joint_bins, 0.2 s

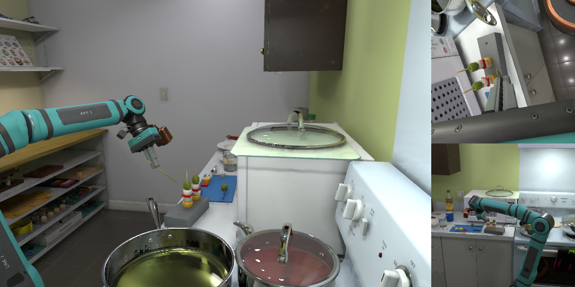R joints -57 -19 107 -33 94 -16, 374 263 168, 43 -33 -84, -83 22 -52, 3. Base. Camera 642 -783 491, -5 97 -23, 100 5 -2

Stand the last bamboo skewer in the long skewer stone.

135 128 127 125 131 95 0 128 128 128
